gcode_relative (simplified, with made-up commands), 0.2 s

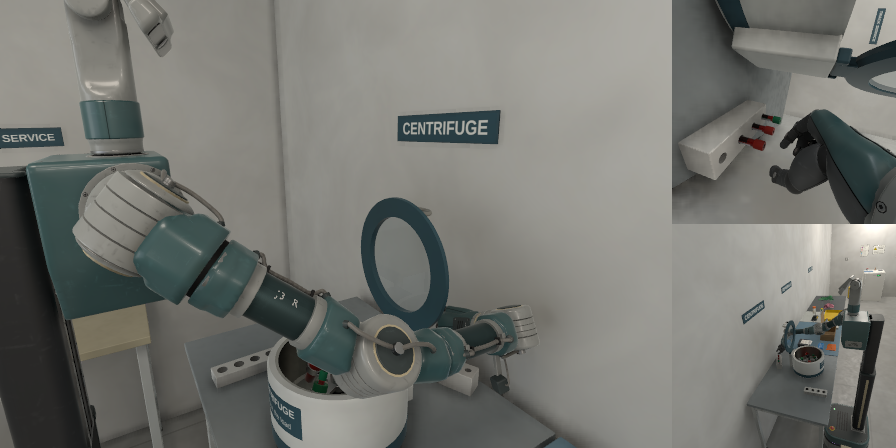R 679 -84 122, 62 54 -57, -66 76 0, 16, tips 15 25 124, 15 69 125, 6 44 74, -10 40 66, -21 39 59. Base. Camera 60 -653 605, 46 85 -25, 87 -48 -3

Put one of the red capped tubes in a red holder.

G91 G1 X-0.9 Y1.0 Z-3.0 A0.0 B0.0 C0.0 S16.4
